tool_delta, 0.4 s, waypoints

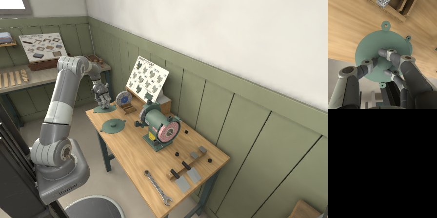R -428 759 1068, 17 97 -20, 85 -25 -47, 37, tips 0 -25 174, 30 -2 175, 0 36 180, -30 15 174. Base. Camera 882, 3 58 81, 100 -5 0

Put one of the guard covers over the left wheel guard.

R512574504479481458485t500521491i500502501m500465488r500499500 B500500500
